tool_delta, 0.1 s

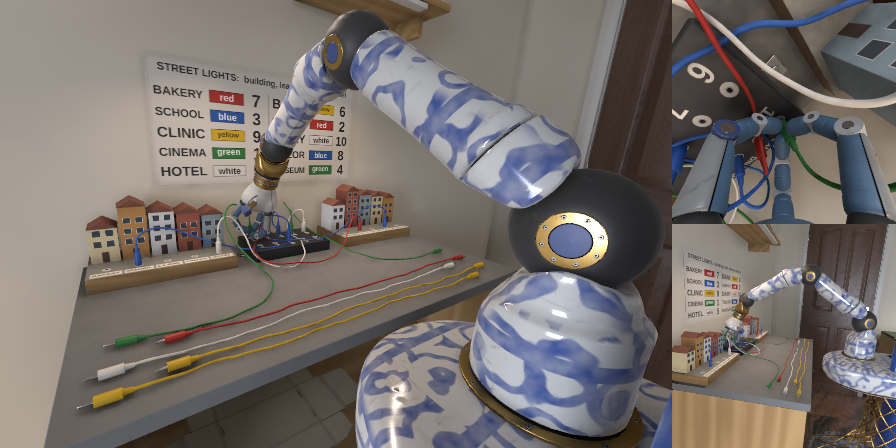R -216 233 788, -33 91 27, -72 -42 55, 8, tips 0 -11 139, 12 4 132, -11 4 133. Base. Camera 279, 1 25 97, 100 -4 0

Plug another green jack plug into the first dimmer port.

R500499502501500500492t500502493i495500501m503501500 B500500500
